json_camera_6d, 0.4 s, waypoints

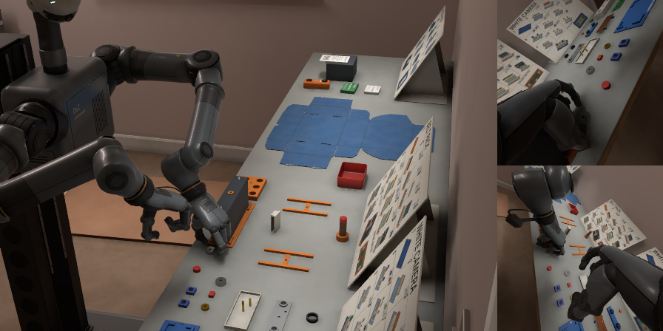R -169 147 1386, 3 88 47, 87 -25 41, 29, tips 17 16 108, 27 78 109, 6 44 75, -13 40 66. L -90 206 1612, 8 86 51, -73 -30 61, 20, tips 17 -21 107, 26 -71 109, 6 -44 75, -13 -40 67. Base. Camera 1789, -3 -88 -47
{"right": {"position": [-0.169, 0.147, 1.386], "rotation": [-0.484, -0.403, 0.777, 0.874, -0.254, 0.413], "gripper": 0.029, "thumb": [0.017, 0.016, 0.108], "index": [0.027, 0.078, 0.109], "middle": [0.006, 0.044, 0.075], "ring": [-0.013, 0.040, 0.066]}, "left": {"position": [-0.090, 0.206, 1.612], "rotation": [-0.677, 0.421, -0.604, -0.732, -0.297, 0.614], "gripper": 0.020, "thumb": [0.017, -0.021, 0.107], "index": [0.026, -0.071, 0.109], "middle": [0.006, -0.044, 0.075], "ring": [-0.013, -0.040, 0.067]}, "base": [0.000, 0.000, 0.000]}

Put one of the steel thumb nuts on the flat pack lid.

{"right": {"position": [-0.169, 0.147, 1.386], "rotation": [-0.475, -0.407, 0.780, 0.879, -0.253, 0.403], "gripper": 0.029, "thumb": [0.017, 0.016, 0.108], "index": [0.026, 0.078, 0.109], "middle": [0.006, 0.044, 0.074], "ring": [-0.013, 0.040, 0.067]}, "left": {"position": [-0.090, 0.217, 1.618], "rotation": [-0.677, 0.417, -0.606, -0.731, -0.291, 0.617], "gripper": 0.020, "thumb": [0.018, -0.021, 0.107], "index": [0.026, -0.071, 0.109], "middle": [0.006, -0.044, 0.076], "ring": [-0.013, -0.040, 0.066]}, "base": [0.000, 0.000, 0.000]}
